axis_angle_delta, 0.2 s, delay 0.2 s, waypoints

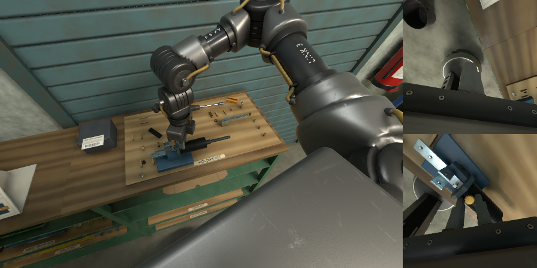R 444 -151 108, 0 0 -100, 71 -70 0, 21. L 429 358 192, 0 0 -100, 63 -78 0, 0. Base. Head -30 52. Camera 116 -38 592, 53 -31 -79, -50 -87 0

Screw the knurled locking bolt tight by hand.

right position: 0.2 -0.1 0.0; rotation: 0.00 0.00 1.00 35.7; gripper: 2.3
left position: -0.1 0.1 0.0; gripper: 0.0
base: 0.0 0.0 0.1
head: 0.5 -0.1
